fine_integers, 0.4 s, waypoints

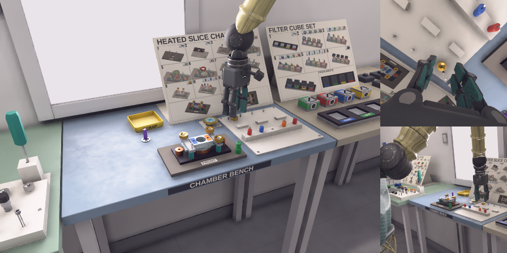R 584 -513 47, 0 0 -100, 28 96 0, 44. Base. Camera 298 285 440, 44 -76 -48, -87 -49 -2
58355,-51290,4663,-4413,-31102,27,4426,0,0,0

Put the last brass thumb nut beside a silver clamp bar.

58599,-51232,2346,-4431,-31100,24,4425,2,4,1
